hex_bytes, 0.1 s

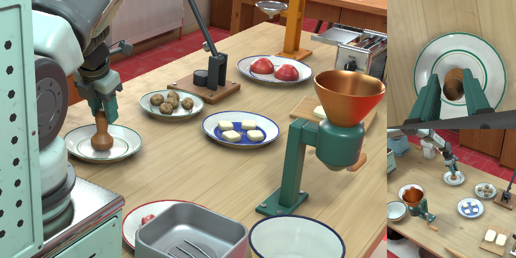R -162 603 1308, 13 93 34, 83 9 -55, 33. Camera 692, 3 43 90, 100 -6 0

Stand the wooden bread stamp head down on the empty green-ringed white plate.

8017FA80180080080081B
